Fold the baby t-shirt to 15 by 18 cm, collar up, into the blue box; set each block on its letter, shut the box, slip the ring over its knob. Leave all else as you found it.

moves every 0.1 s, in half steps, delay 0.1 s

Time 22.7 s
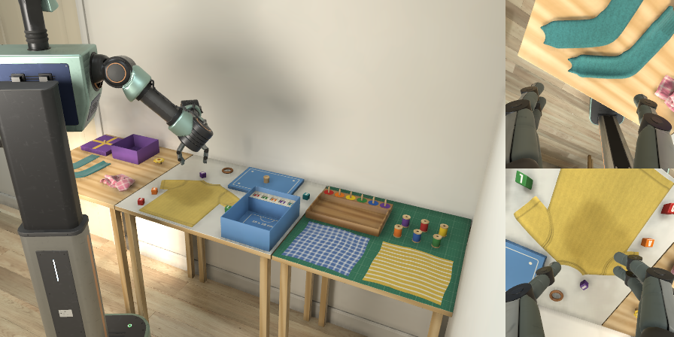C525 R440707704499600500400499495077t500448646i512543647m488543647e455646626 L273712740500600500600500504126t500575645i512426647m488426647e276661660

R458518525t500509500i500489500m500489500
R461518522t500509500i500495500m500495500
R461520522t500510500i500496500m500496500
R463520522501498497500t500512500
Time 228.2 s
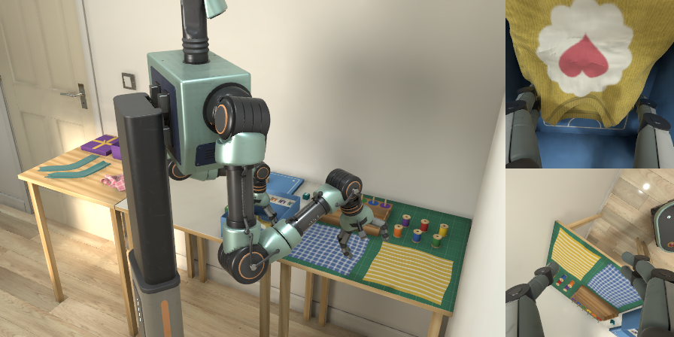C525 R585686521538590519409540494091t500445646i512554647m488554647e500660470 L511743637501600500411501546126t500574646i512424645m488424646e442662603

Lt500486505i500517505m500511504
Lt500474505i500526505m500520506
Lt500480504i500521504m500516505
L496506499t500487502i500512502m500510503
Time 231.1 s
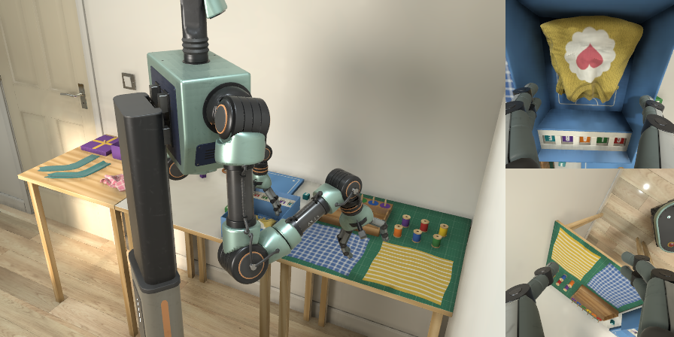C525 R585686521538590519409540494091t500445646i512554647m488554647e500660470 L511723636499600500411499546126t500582642i512419643m488420643e439662603

L497464497
L497464499
L499466498
L497472499
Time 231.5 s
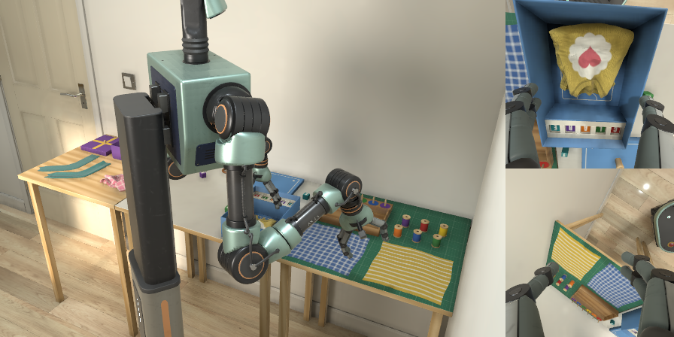C525 R585686521539590519409540494091t500445646i512554647m488554647e500660470 L511716635499600500411500546126t500582642i512419643m488420643e439661604

L497480499
hold
hold
hold
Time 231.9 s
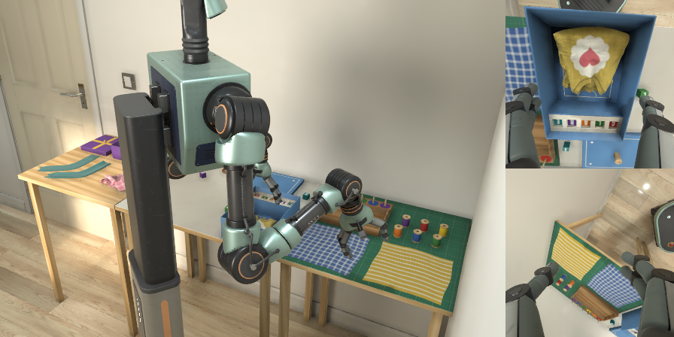C525 R585686521538590519409540494091t500445646i512554647m488554647e500660470 L511712635499600500411500546126t500582642i512419643m488420643e439661604

hold
Lt500499500i500501500
Lt500497502i500503502m500502502
Lt500495503i500505503m500505503
Lt500495503i500506503m500506503
Lt500496502
hold
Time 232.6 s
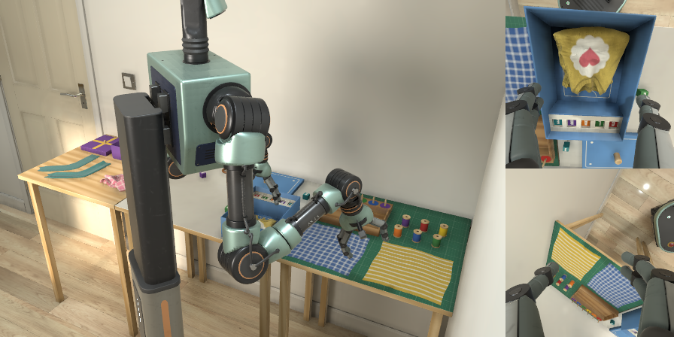C525 R585686521539590519409540494091t500445646i512554647m488554647e500660470 L511712635499600500411499546126t500577645i512424645m488424646e439661605

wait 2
L500500500t500496500i500505500m500505500
L501504502t500488500i500513500m500513500
L502510506i500513500m500512500
L501514508t500491499i500512500m500512500
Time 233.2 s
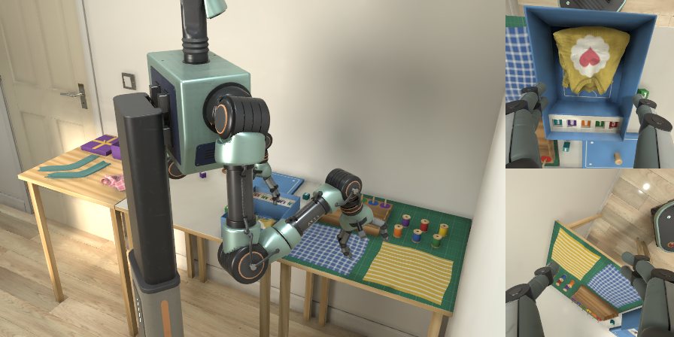C525 R585686521539590519409540494091t500445646i512554647m488554647e500660470 L511712635499600500411499546121t500570646i512432647m488432647e439661605

L501516508t500493500i500512500m500512500
L503518508t500494500i500512500m500512500
L503520509t500494500i500512500m500512500
L503520509t500493500i500505500m500510500
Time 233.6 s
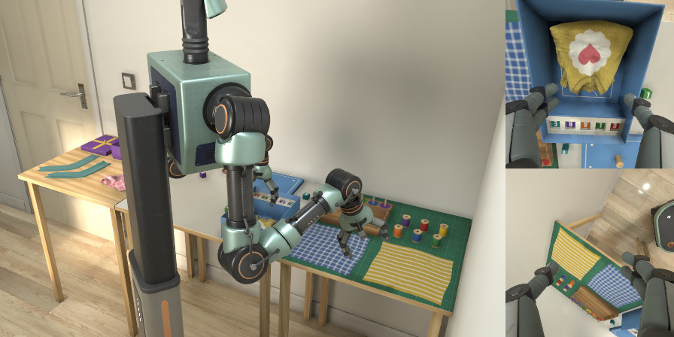C525 R585686521539590519409540494091t500445646i512554647m488554647e500660470 L512716637499600500411499546094t500559646i512448647m488448647e440661606

L503520508t500492500i500505500m500505500
L503518508t500491500i500504500m500503500
L503518508t500491500m500502500
L503518509t500497500i500505500m500507500
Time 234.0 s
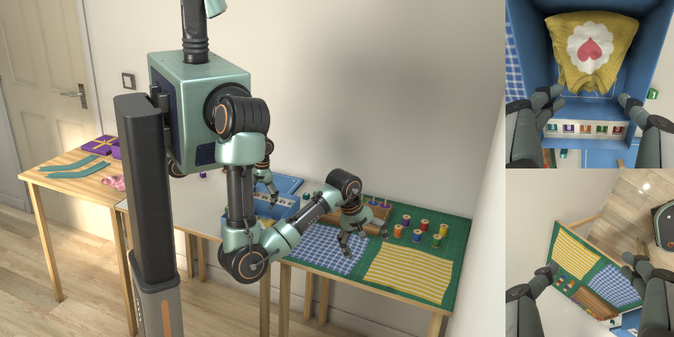C525 R585686521539590519409540494091t500445646i512554647m488554647e500660470 L513720639499600500411499546079t500551646i512455646m488456647e441661607

L503518509i500501500m500501500
L503518509t500498500
L503518509t500492499i500506499m500505499
L501520508t500498500i500499500m500499500
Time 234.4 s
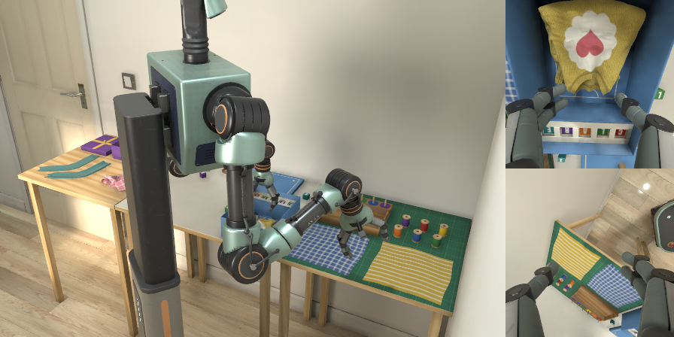C525 R585686521539590519409540494091t500445646i512554647m488554647e500660470 L514724641499600499411499546071t500546646i512458646m488459647e442661608

L503518508
L503518508t500502500
L503516509i500499500
L503516508
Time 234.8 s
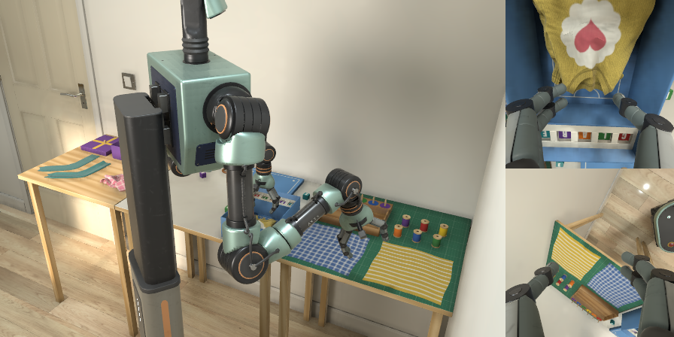C525 R585686521539590519409540494091t500445646i512554647m488554647e500660470 L515729643499600499411499546068t500543646i512458646m488459647e444661609

L500512506
L501508504
hold
hold
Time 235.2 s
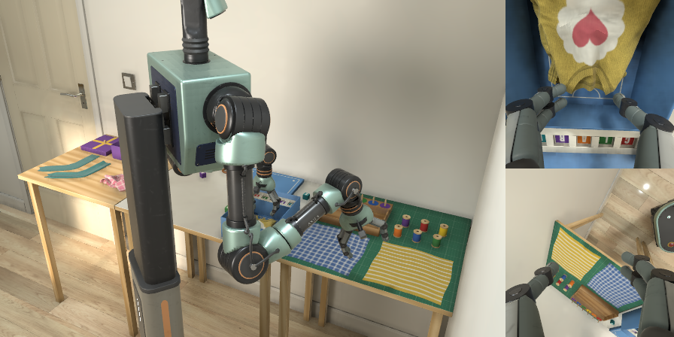C525 R585686521539590518409540494091t500445646i512554647m488554647e500660470 L516732645499600499411499546068t500543646i512458646m488458647e445661610

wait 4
L497498497
hold
hold
hold
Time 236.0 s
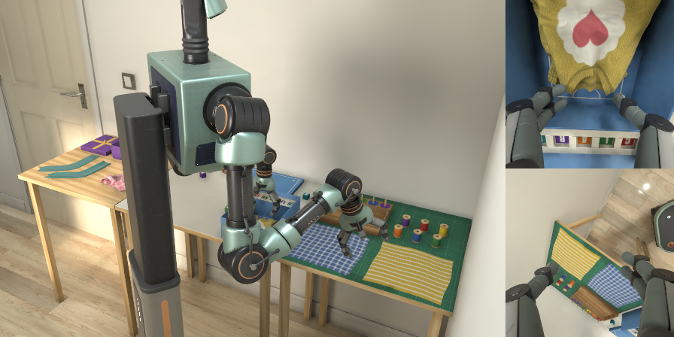C525 R585686521538590518409540494091t500445646i512554647m488554647e499660470 L516732644499600500411499546068t500543646i512458646m488458647e445661610

L501506502500498500500
L501512504500494500500
L502516506500492500500
L502518506501490497500
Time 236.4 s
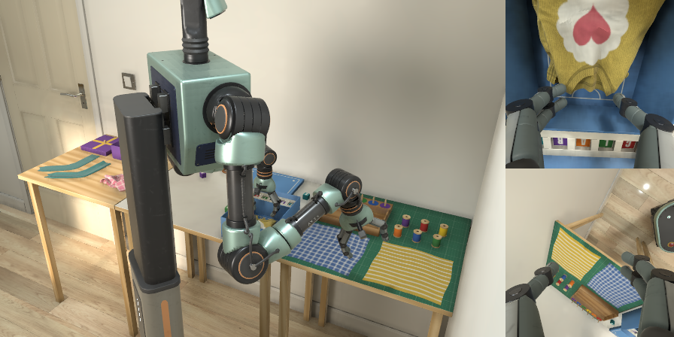C525 R585686521539590519409540494091t500445646i512554647m488554647e500660470 L516733645499600499410499544068t500543646i512458646m488458647e446661610

L502520506501490497500
L502520506502490499500
L501518504500492500500
L503516503500492500500
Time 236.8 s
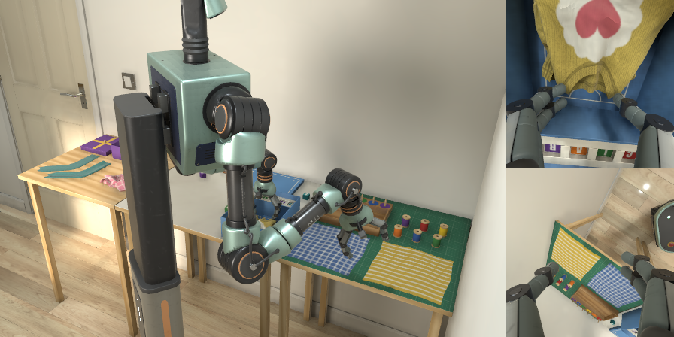C525 R585686521539590519409540494091t500445646i512554647m488554647e500660470 L517738646500600500407499537068t500543646i512458646m488458647e447661611

hold
hold
hold
L497500499
L497502499
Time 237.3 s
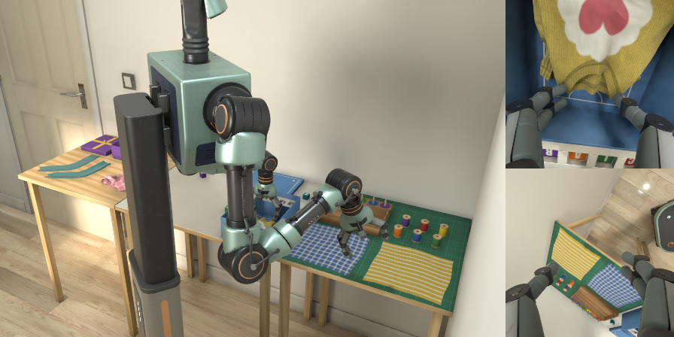C525 R585686521539590519409540494091t500445646i512554647m488554647e499660470 L517740647499600500406500535068t500543646i512458646m488458647e449661611

L498504501
L500504500
L500506500
L497506499
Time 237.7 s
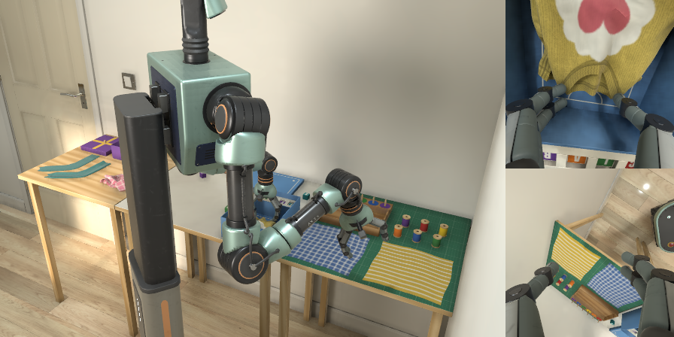C525 R585686521539590518409540494091t500445646i512554647m488554647e499660470 L517741647500600500406500535068t500543646i512458646m488458647e449661611

L497506499
L497506499
L500506500
L500504500
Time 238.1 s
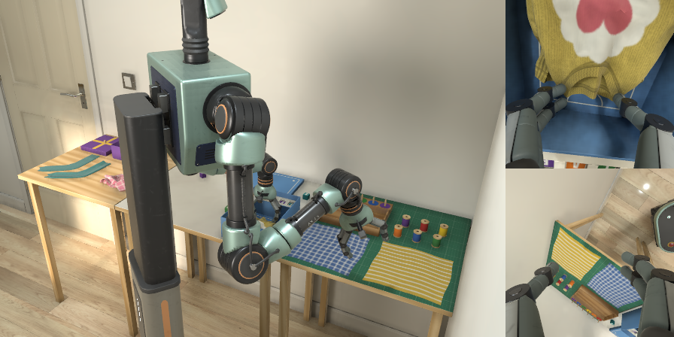C525 R585686521539590519409540494091t500445646i512554647m488554647e499660470 L517742647499600500406499535068t500543646i512458646m488458647e450661611

L499504498
L497504499
hold
L497498499i500499501
hold
